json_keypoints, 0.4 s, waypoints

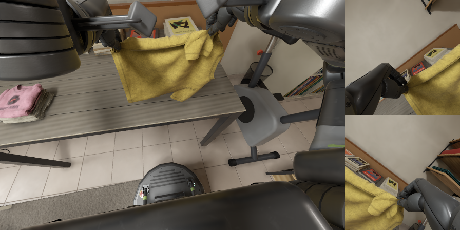R 459 -190 1096, 50 0 -87, 87 0 50, 0, tips 16 43 125, 22 54 127, 3 49 126, -13 47 122, -28 49 110. L 461 56 1081, 50 0 -87, -87 0 -50, 0, tips 17 -40 125, 21 -55 127, 5 -49 125, -13 -47 122, -28 -49 109. Base. Head -9 52. Camera 147 -40 1246, 47 -7 -88, -15 -99 0
{"right": {"points": [399.2, -189.2, 1199.8, 450.7, -189.7, 1091.0, 468.0, -189.8, 1101.0], "thumb": [16.3, 43.2, 125.0], "index": [22.4, 54.1, 126.6], "middle": [3.3, 49.2, 125.9], "ring": [-12.6, 47.3, 121.8], "little": [-27.9, 48.5, 109.5]}, "left": {"points": [401.4, 56.3, 1185.1, 452.8, 56.0, 1076.2, 470.1, 56.0, 1086.2], "thumb": [16.9, -39.7, 125.1], "index": [20.9, -54.6, 126.8], "middle": [4.5, -49.1, 125.2], "ring": [-12.6, -46.8, 121.6], "little": [-27.5, -48.5, 109.2]}, "base": [0.0, 0.0, 0.000], "head": [-0.150, 0.902]}

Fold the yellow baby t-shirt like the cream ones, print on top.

{"right": {"points": [398.9, -188.9, 1200.8, 450.4, -189.3, 1091.9, 467.7, -189.4, 1101.9], "thumb": [20.0, 80.2, 103.8], "index": [18.8, 31.6, 116.2], "middle": [4.8, 37.9, 119.1], "ring": [-12.5, 47.4, 121.8], "little": [-27.8, 48.5, 109.5]}, "left": {"points": [400.7, 56.7, 1186.0, 452.0, 56.4, 1077.1, 469.4, 56.3, 1087.1], "thumb": [20.3, -78.3, 103.7], "index": [19.0, -30.6, 115.9], "middle": [5.3, -38.5, 119.1]}, "base": [0.0, 0.2, 0.000]}
